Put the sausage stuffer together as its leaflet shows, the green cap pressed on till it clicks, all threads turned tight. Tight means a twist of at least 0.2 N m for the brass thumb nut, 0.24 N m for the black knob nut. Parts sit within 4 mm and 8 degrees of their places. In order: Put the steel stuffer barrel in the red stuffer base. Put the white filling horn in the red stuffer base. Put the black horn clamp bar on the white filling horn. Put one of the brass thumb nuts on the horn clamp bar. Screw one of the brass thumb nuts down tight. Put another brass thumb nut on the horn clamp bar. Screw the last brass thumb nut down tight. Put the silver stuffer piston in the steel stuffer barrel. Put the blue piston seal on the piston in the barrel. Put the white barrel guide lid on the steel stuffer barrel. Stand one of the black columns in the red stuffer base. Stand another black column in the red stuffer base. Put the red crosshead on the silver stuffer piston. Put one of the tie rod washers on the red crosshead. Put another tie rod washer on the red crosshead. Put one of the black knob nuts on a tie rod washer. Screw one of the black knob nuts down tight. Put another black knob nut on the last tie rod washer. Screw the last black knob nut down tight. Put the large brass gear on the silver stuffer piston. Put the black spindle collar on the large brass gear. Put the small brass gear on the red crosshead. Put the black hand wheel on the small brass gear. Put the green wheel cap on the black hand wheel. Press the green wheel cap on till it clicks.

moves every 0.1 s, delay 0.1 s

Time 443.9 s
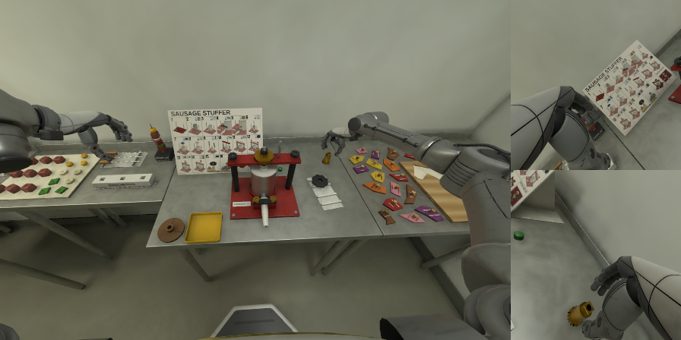C546 R594640418500600501445499584045t514520634i525581636m507581635r489543571e621570313 L399580352504598517479517404060t512487634i525411635m507411636r489410632e349524241 E497546

R500517499t502510500i500489500m500489500
R500511499t502510500m500489500
R500505498t501508500i500493499m500495499
Rt500499500i500497500m500498500
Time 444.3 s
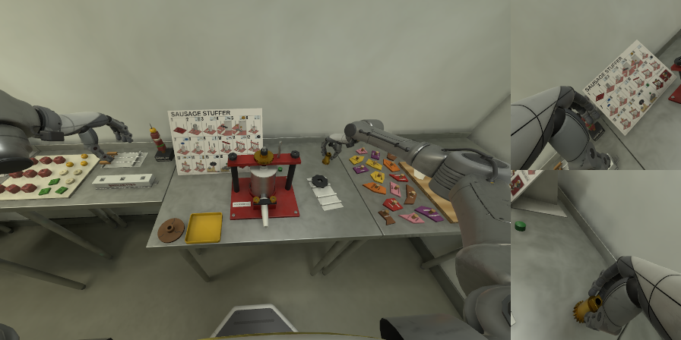C546 R594646418500600500445500584022t515531634i525569636m507569636r489543571e620573313 L399580351504598517479517404060t512487634i525411635m507411636r489410632e349524241 E497546

Rt500506498i500496499m499496498r500500499
Rt501513496i499493498m499492497r500500497
Rt502520494i499491497m499490496
Rt501516495i499493498m500492497r500500497
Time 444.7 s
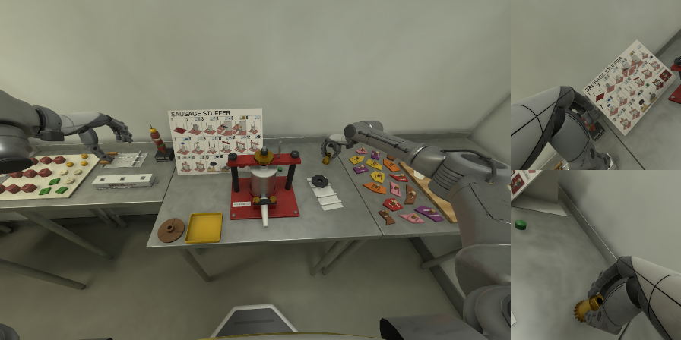C546 R594647418500600500445500584019t515532634i526567635m506568635r489543569e620573313 L399580352504598517479517404060t512487634i525411635m507411636r489410632e349524241 E497546

Rt501517495i499492498m500491497r500500497
Rt501516495r500500497
Rt501516496r500500497
Rt501516495r500501497
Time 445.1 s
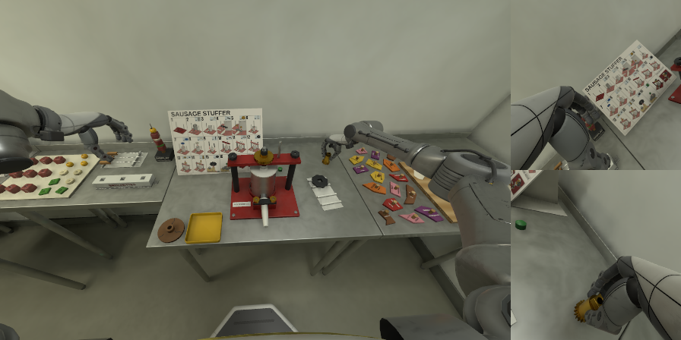C546 R594647418500600500445500584019t515532634i526566636m506568635r489543565e620573313 L399580352504598517479517404060t512487634i525411635m507411636r489410632e349524241 E497546

R500497499t501517495r500501497
R499487498t501517495r500501497
R497474496t501517495r500501498
R488462491t501518494i498491497m500490496
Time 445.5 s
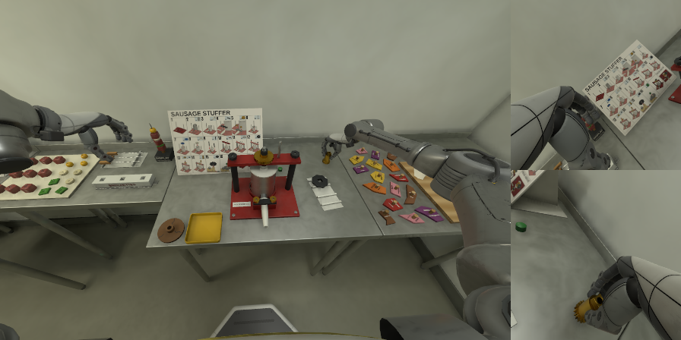C546 R593642417500600500445500584019t515532634i526566636m507568636r489545561e621571312 L399580351504599517479517404060t512487634i525411635m507411636r489410632e349524240 E497546

R478456485t501519494r500502499
R473454481t501519494e514475492
R472456480t501519494e511477493
R472457481t501519494e508477495
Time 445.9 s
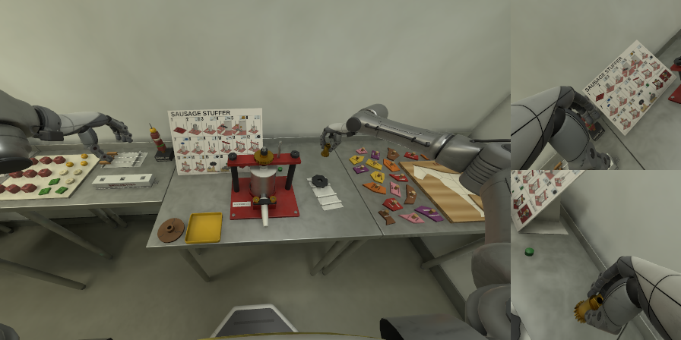C546 R581622410500600501445500584019t516532634i526566636m507568636r489547560e628561308 L399580352504598517479517404060t512487634i525411635m507411636r489410632e349524241 E497546

R472457481t501519494m499489496
R471456481t501519494
R471456480t501519494
R470458479t501519494
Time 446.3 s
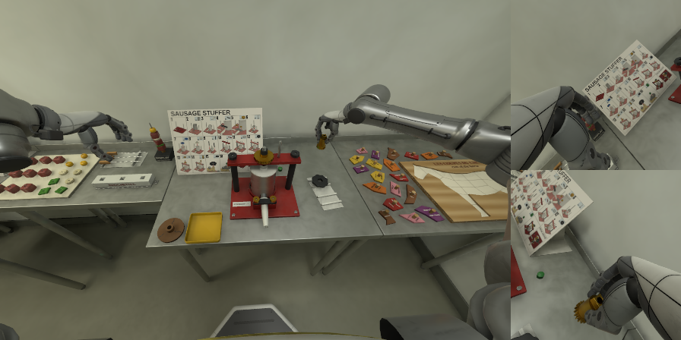C546 R569604402500600501445500584019t516532634i526566636m506568636r489547560e631551306 L399580352504598517479517404060t512487634i525411635m507411636r489410632e349524241 E497546

R469460479501500500500t501519494
R464465477t501519494
R462470475t501519494
R461472474t501519494
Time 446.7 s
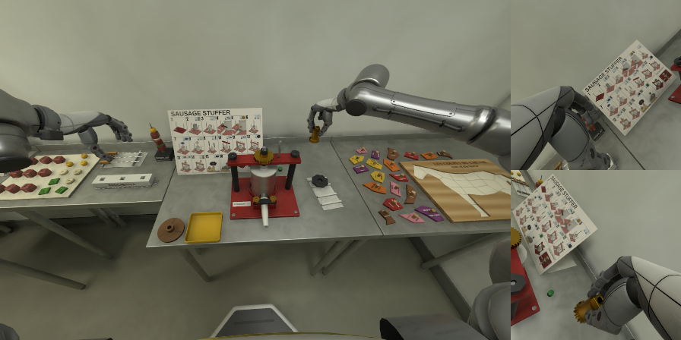C546 R556592393501600502445499584019t516532634i526566636m506568636r489547560e631546307 L399580352504598517479517404060t512487634i525411635m507411636r489410632e349524241 E497546

R461473473t501519494e490489510
R460473473500499501500t501519494m500489495e489488511
R460473473t501519494e487490513
R461473474t501519494e484489515
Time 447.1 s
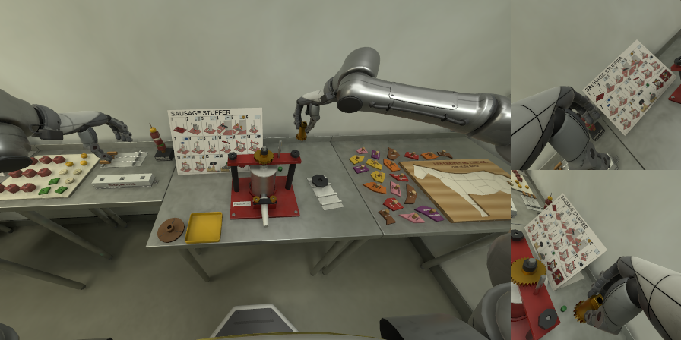C546 R539581382500600502445498583019t516532634i526566636m506568636r489547560e627542310 L399580352504598517479517404060t512487634i525411635m507411636r489410632e349524241 E497546

R462475474t501519494
R465478476t500519494
R471483479t500519494
R483497487t500519494
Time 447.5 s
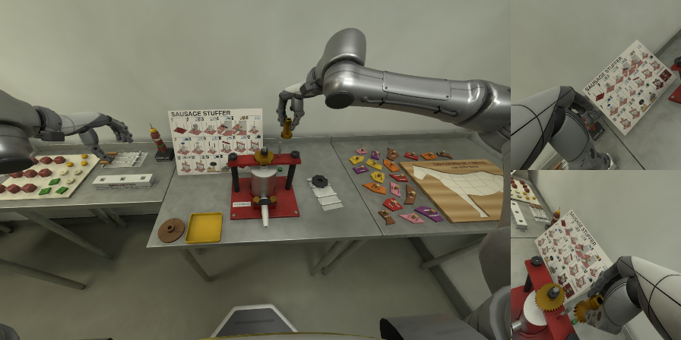C546 R524573373500600502445498583019t516532634i526566636m506568636r489547560e620538316 L399581352504598517479517404060t512487634i525411635m507411636r489410632e349525241 E497546

R494509494t500519494
R501509498t500519494
Rt500519494
Rt500519494
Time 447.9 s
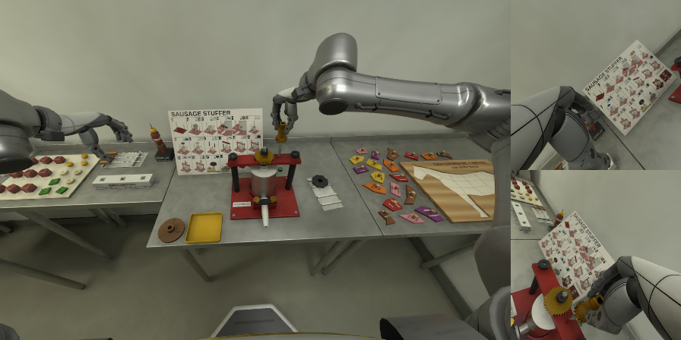C546 R522576372500600502445499583019t516532634i526566636m506568636r489547560e619540317 L399580352504598517479517404060t512487634i525411635m507411636r489410632e349524241 E497546

Rt500519494
R501499499t500519494
R501501499t500519494
R501502499t500519494
